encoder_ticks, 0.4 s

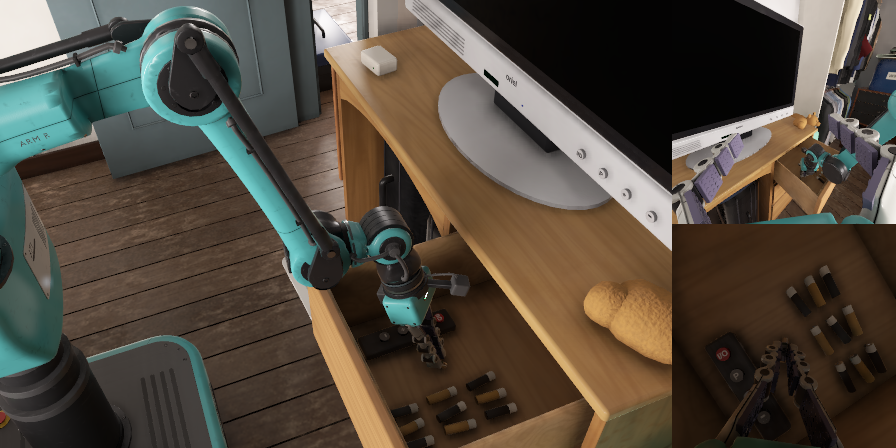R joints 7 81 160 -11 75 38, 649 -303 600, 23 -22 -95, -69 -72 0, 9. L joints 14 15 157 85 60 110, 521 69 1117, 68 -73 -7, -68 -67 30, 116. Torso joints 149. Camera 327 -852 1482, 22 70 -68, 93 -35 -6
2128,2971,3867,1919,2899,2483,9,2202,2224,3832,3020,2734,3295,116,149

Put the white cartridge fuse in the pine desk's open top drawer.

2128,2975,3863,1918,2904,2483,32,2202,2224,3831,3020,2734,3295,116,148
